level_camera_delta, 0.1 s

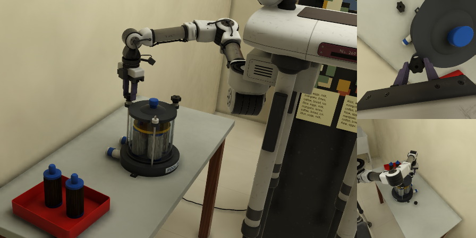R -132 619 1459, -1 100 1, 67 1 -75, 38. Base. Camera 880, 4 43 90, 100 -9 0

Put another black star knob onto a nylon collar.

R501500499500500500515
